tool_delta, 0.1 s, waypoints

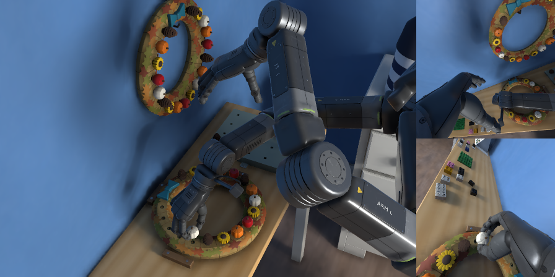R -95 1047 819, 0 100 0, -80 0 -60, 25, tips 15 25 124, 24 65 125, 6 65 125, -10 43 56, -22 42 51. L 20 657 885, 0 100 0, 97 0 -23, 96, tips 15 12 123, 21 -106 124, 4 -106 125, -13 -107 122, -28 -104 102. Base. Camera 1139, -3 66 75, 100 5 0

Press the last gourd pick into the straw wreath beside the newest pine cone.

R500500500500500500485t501527491i498488496m500486494r500500500l500500500 L500500500 B500499500
